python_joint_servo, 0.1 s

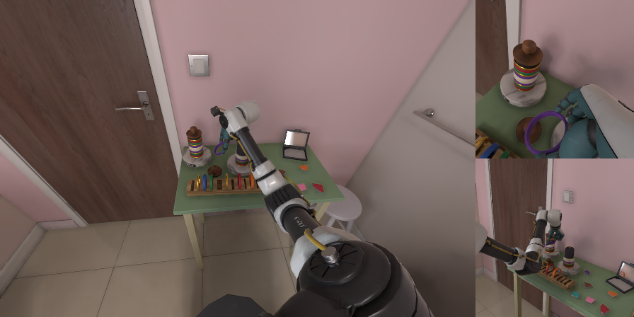R joints 39 35 89 32 -89 34, 583 -434 183, 6 31 -95, 87 -49 -11, 42, tips 15 8 125, 15 85 126, 6 45 63, -10 43 56, -22 42 51. Torso joints 302. Head -41 38. Camera 91 -62 650, 55 -52 -66, -66 -75 4
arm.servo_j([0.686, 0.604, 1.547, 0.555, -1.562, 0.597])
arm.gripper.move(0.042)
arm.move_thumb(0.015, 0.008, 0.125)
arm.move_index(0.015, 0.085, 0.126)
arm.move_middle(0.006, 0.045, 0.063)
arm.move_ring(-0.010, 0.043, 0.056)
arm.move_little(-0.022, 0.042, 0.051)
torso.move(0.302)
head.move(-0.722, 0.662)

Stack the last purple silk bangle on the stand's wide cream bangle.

arm.servo_j([0.599, 0.796, 1.509, 0.868, -1.341, 0.645])
arm.gripper.move(0.027)
arm.move_thumb(0.016, 0.024, 0.124)
arm.move_index(0.016, 0.069, 0.125)
arm.move_ring(-0.010, 0.043, 0.055)
arm.move_little(-0.021, 0.041, 0.051)
